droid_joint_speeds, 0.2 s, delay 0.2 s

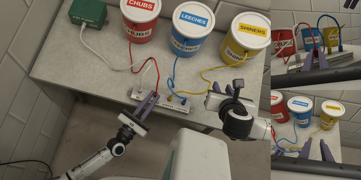R joints 121 51 -104 137 -112 85 -84, 463 -201 246, 67 -10 -73, -16 -99 -1, 32. L joints 0 26 -47 104 69 21 130, 480 12 57, 84 -52 13, -53 -85 3, 16. Torso joints 334. Base. Camera 122 62 1065, 35 3 -94, 9 -100 0

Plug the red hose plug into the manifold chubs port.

[0.00, 0.01, 0.00, 0.01, 0.00, 0.00, 0.00, 0.75, 0.20, 0.22, -0.15, 0.01, -0.03, -0.08, 0.13, 1.00, 0.000, 0.000, 0.000, 0.00]
